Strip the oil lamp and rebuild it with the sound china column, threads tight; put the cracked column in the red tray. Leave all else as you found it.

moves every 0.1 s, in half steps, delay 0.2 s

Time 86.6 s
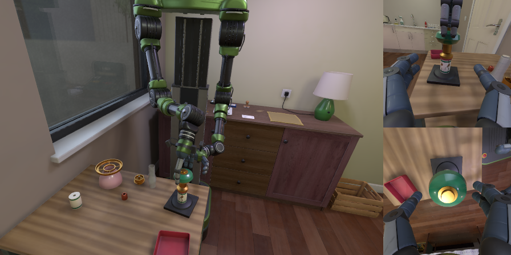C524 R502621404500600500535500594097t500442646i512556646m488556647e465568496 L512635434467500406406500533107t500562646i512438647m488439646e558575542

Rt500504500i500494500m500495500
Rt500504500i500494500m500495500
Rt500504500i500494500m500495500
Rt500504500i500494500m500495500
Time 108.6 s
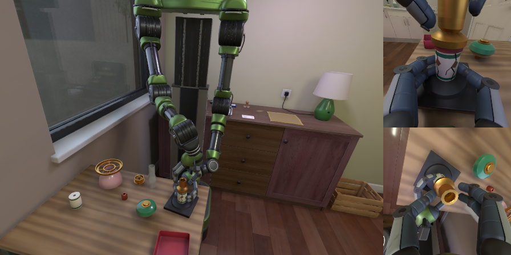C524 R503632404472596497405472489041t500471645i512529646m488528646e467560481 L502654405468516406405501532033t500524644i512474646m488475646e550578504

R497500494500620500500
R498500496500606500500
R500500497500586500500
R500500500497552500500
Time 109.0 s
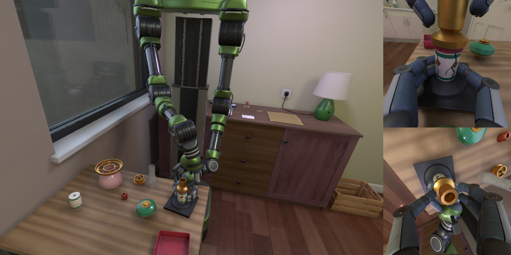C524 R502632404478596517424472559041t500471645i512529646m488528646e466561482 L502654405468516406405501532033t500524644i512474646m488475646e550578504

R500500500499524501500
hold
hold
hold
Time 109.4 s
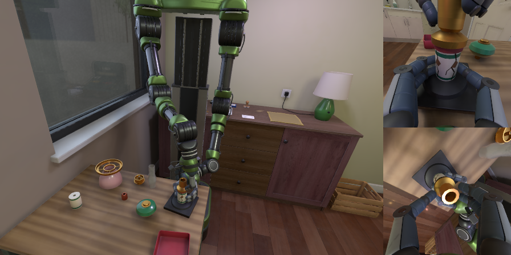C524 R503632403484596522445473579041t500471645i512529646m488528646e466561483 L502654405468516406405501532033t500524644i512474646m488475646e550578504

R499498501500498500500t500507500i500492500m500493500
R499498501500494500500t500511500i500488500m500489500
R499500501500482500500t500511500i500488500m500489500
R500500500500468500500t500503499i500497499m500498499
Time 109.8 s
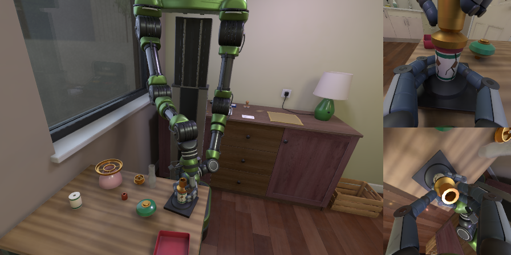C524 R503632404484596523445472579031t500476645i512524647m488524646e467561482 L502654405468516406405501532033t500524644i512474646m488475646e550578504

R501500501500444500500t500515493i500488495m500489495
R502500504500422500500t500528485i500478490m500478491
R502500504501402499500t500534480i500472487m500472488
R500498506501390499500t500532482
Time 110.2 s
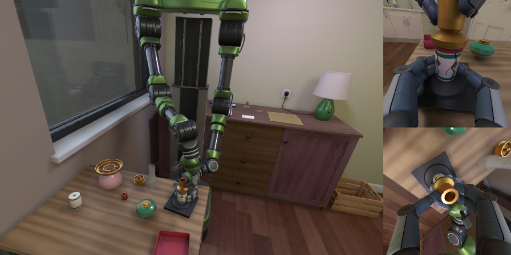C524 R503632404477596516423472558023t500480644i512520646m488521645e467561483 L502654405468516406405501532033t500524644i512474646m488475646e550578504

R500498506501384499500t500533482i500471487m500472488
R497498506500382500500
R497498506501380501500
R496498504501380501500
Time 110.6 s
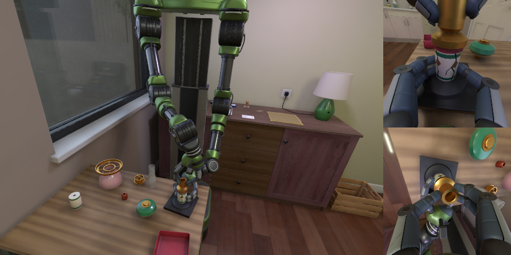C524 R503632404472596498404472494022t500481643i512520646m488520645e466561482 L502654405468516407405501532033t500524644i512474646m488475646e550578504

R494498503501380501500
R494498503501382501500
R493498502501382501500
R493498502501382501500
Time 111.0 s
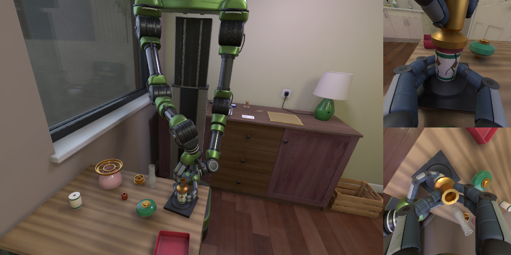C524 R503632405479596481428472436022t500481643i512520646m488520645e467561482 L502654405468516407405501532033t500524644i512474646m488475646e550578504

R493498499500380500500
R493498499500380500500
R493498496499380501500
R493498496500382503500
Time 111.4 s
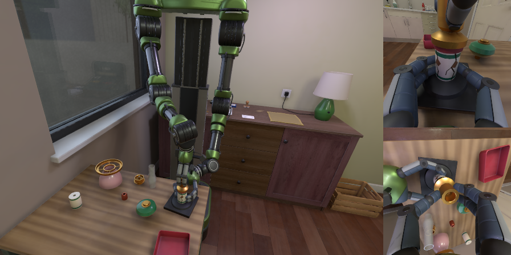C524 R502632405501596472500472404022t500481643i512520646m488520645e467560481 L502654405468516406405501532033t500524644i512474646m488474646e550578504

R494498495500382503500
R495498493499382501500
R495498493499380501500
R497498492499380501500
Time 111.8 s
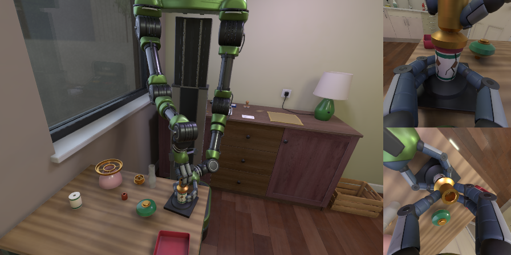C524 R501632405517596479558473424022t500481643i512520646m488520645e467560481 L502654405468516406405501532033t500524644i512474646m488474646e550578504

R498498493499380501500
R500498492497380500500
R501498493497380500500
R501498493497380500500
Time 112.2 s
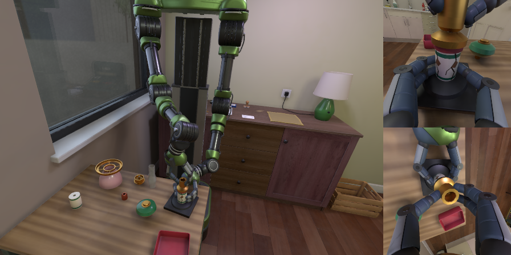C524 R501632405528596499596472493022t500481643i512520646m488520645e467560481 L502654405468516406405501532033t500524644i512474646m488474646e550578504

R504498493497380500500
R504498493499380499500t500532483m500471487
R505498494499382499500
R507498495499382499500
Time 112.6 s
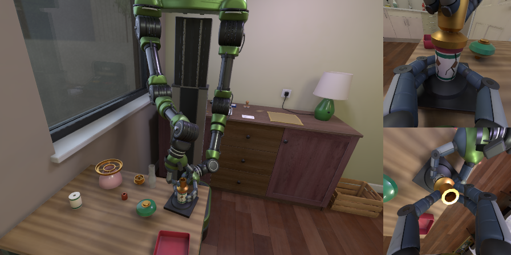C524 R501632404521596518574472561022t500481643i512520646m488520645e467560482 L502654405468516406405501532033t500524644i512474646m488475646e550578504

R506498497499380499500
R507498498499382499500
R506498500499398499500
R506498500499418499500
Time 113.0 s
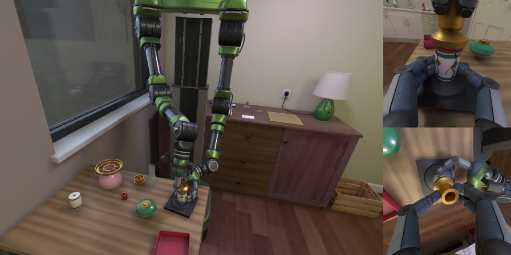C524 R502632403503596528513472595022t500481643i512520646m488520645e467561482 L502654405468516406405501532033t500524644i512474646m488475646e550578504

R503498500499448499500
hold
hold
hold
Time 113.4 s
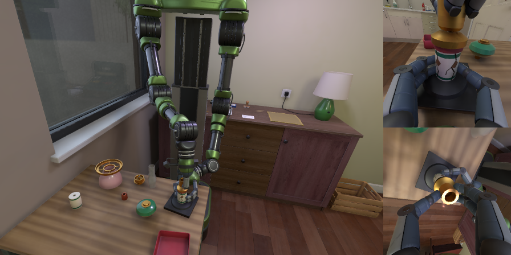C524 R502632403493596526477473593022t500481643i512520646m488520645e467561483 L502654405468516406405501532033t500524644i512474646m488475646e550578504

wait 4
R500496500
hold
hold
R500498500501502501500t500524489i500478491m500478491
R500498500501508501500t500509497i500492498m500492498
R499498501500524500500t500499500i500501500m500501500
R497498500501546499500t500498500i500502500m500502500
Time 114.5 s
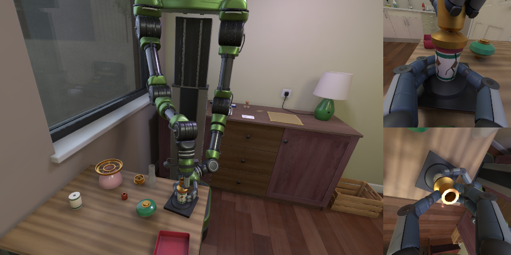C524 R502632403493596526477473593022t500481643i512520646m488520646e467561483 L502654405468516406405501532033t500524644i512474646m488475646e550578504

R494498500501576499500t500497500i500503500m500503500
R494498500500602500500t500497500i500504500m500504500
R493500502500618500500t500494501i500506500m500505500
R494500503500624500500t500493501
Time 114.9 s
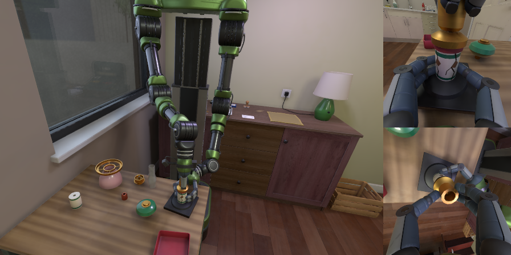C524 R502631404501596528501472596028t500477644i512523646m488523646e466561483 L502654405468516406405501532033t500524644i512474646m488475646e550578504

R494500503500624500500t500495501m500503500
R496500504501624501500
R496500504501624501500
R499500504501624501500t500500501
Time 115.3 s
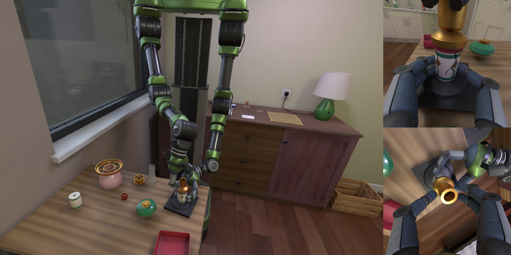C524 R502631404520596520567472569040t500471645i512528647m488528646e467561483 L502654405468516406405501532033t500524644i512474646m488475646e550578504

R499500504499624501500
R500500506500624500500
R500500506500624500500
R502500504500624500500
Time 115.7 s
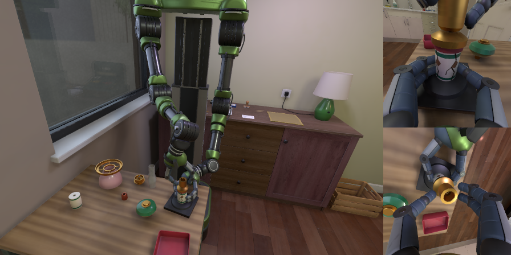C524 R501631404528596497596472492041t500470646i512529647m488528646e467561482 L502654405468516406405501532033t500524644i512474646m488475646e550578504

R502500504501624501500
R502500504501624501500
R503500503501624499500
R504500501501624499500
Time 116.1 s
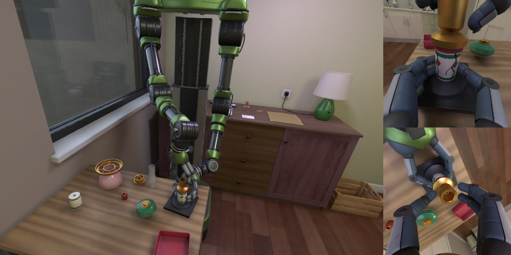C524 R502631405518596478562472427041t500470646i512529647m488528646e467560481 L502654405468516406405501532033t500524644i512474646m488475646e550578504

R504500501500624500500
R503500500500624500500
R503500500500624500500
R503500497500624500500
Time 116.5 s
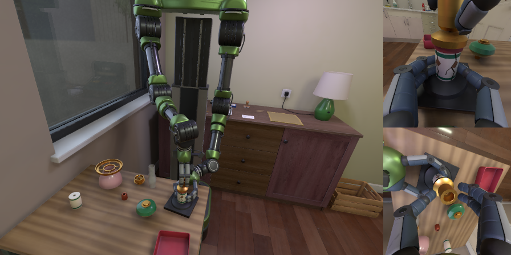C524 R502631405500596472501472404041t500470646i512529647m488528646e467560481 L502654405468516406405501532033t500524644i512474646m488475646e550578504

R503500497500624500500
R503500497499624499500
R503500497499624499500
R501500496499624499500
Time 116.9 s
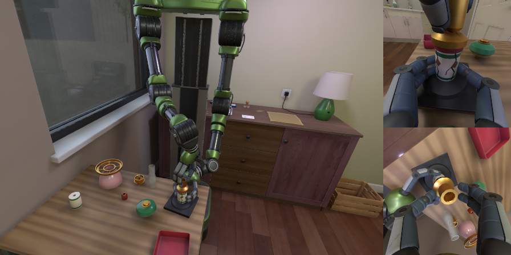C524 R503631405478596482427472438041t500470646i512529647m488528646e467560481 L502654405468516406405501532033t500524644i512474646m488475646e550578504

R500500494499624499500
R500500494499624499500
R498500496499624499500
R498500496499620499500
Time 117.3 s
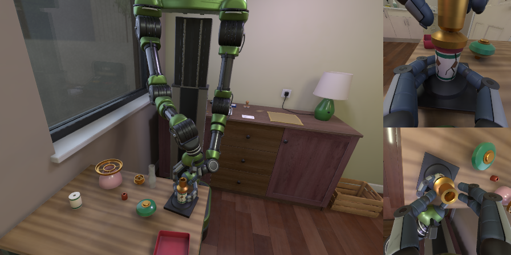C524 R503631404472596502405471508041t500470646i512529647m488528646e467561482 L502654405468516406405501532033t500524644i512474646m488475646e550578504

R497500497499606499500
R497500497499586499500
R499500499500554500500
hold
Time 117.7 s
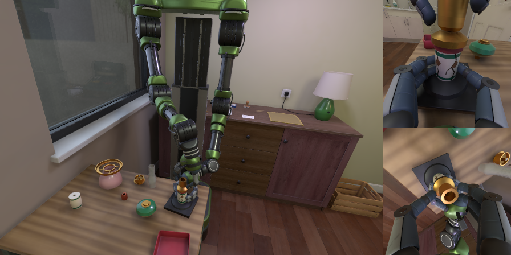C524 R503631404479596519429472565041t500470646i512529647m488528646e466561482 L502654405468516406405501532033t500524644i512474646m488475646e550578504

R500500500500506500500
hold
hold
hold
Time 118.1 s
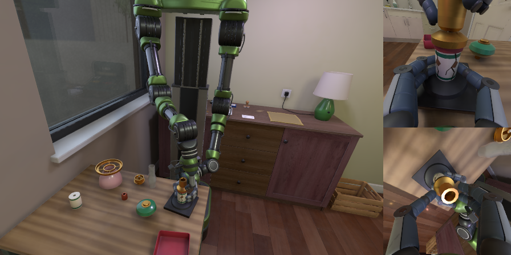C524 R503631404484596523446472580041t500470646i512529647m488528646e466561483 L502654405468516406405501532033t500524644i512474646m488475646e550578504

hold
hold
R499502501
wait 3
R499500499500498500500t500505500i500496500m500497501
R499500499500494500500t500513500i500488500m500489501
R500500500500482500500m500489500
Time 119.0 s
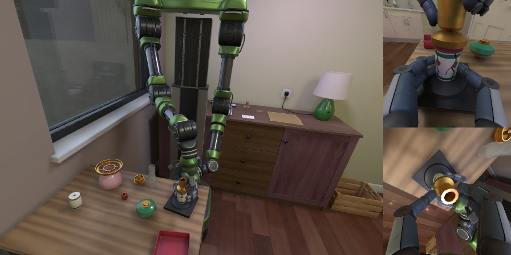C524 R502632404484596523446472579041t500470646i512529647m488528646e466561483 L502654405468516406405501532033t500524644i512474646m488475646e550578504

R500500503500468500500t500504499i500497499m500497499
R502500504500444500500t500515493i500490496m500489496
R502500504501422499500t500529484i500479491m500478491
R502500507501402499500t500537478i500473488m500472487
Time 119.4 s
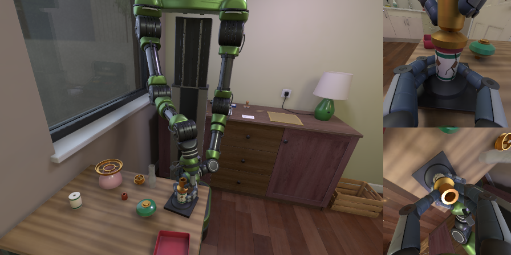C524 R502632404481596520435472571027t500478646i512521647m488522647e466561483 L502654405468516406405501532033t500524644i512474646m488475646e550578504

R500498506500390500500t500535479
R499498507500384500500t500535480i500472488m500471487
R498498509501382501500i500472487
R496496507501380501500
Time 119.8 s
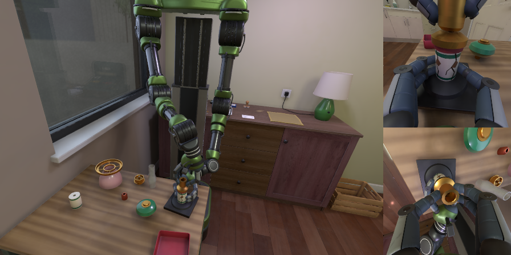C524 R503632404473596503405472512022t500481644i512520646m488521646e466561483 L502654405468516407405501532033t500524644i512475646m488475646e550578504

R495496506501380501500
R493496507503380500500
R492496506501382501500
R492496503501382501500
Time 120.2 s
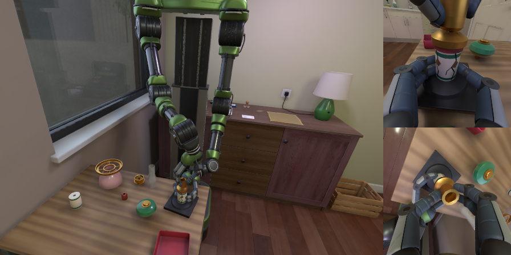C524 R503632405478596483422472443022t500481644i512520646m488521646e466561482 L502654405468516407405501532033t500524644i512474646m488475646e550578504

R490496502501382501500
R490496502501380501500
R490496499500380500500
R490498499499380501500
